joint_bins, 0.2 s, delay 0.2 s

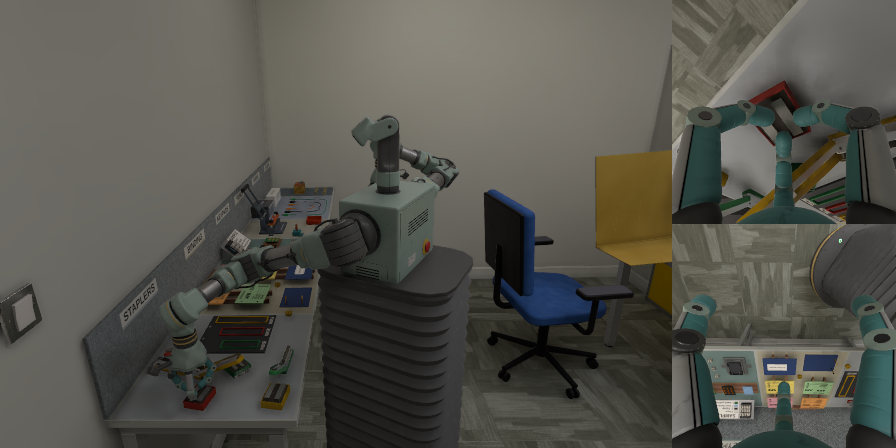R joints 108 93 -74 134 -129 152 73, 241 -423 312, 0 0 -100, 0 100 0, 142, tips 0 -82 147, 71 41 147, -71 41 147. L joints 68 -8 93 108 76 111 -120, 355 476 32, -1 0 -100, 95 30 -1, 22, tips 0 19 133, 17 -10 133, -16 -10 133. Torso joints 388. Base. Camera -458 1048 799, 50 -80 -33, -85 -52 -3

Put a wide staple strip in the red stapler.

128 128 128 128 128 128 128 255 128 128 128 128 128 128 128 128 128 128 128 128 128 128 128 128 41 128 128 128 128 128 128 128 128 128 128 128 128 128
